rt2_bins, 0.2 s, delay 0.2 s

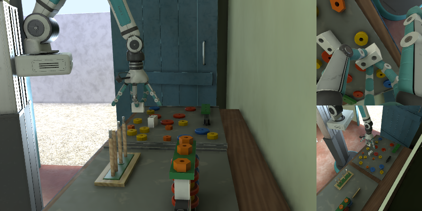R 434 -94 91, 0 0 -100, 38 92 0, 25, tips 0 -20 145, 100 -33 140, 11 17 145, -11 17 146, -100 -33 140. Base. Camera 213 -1340 358, 24 95 -22, 97 -25 -3

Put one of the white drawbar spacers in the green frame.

0 118 93 137 128 129 103 239 128 128 128 128 128 128 128 127 128 128 128 128 128 128 128 128 128 128
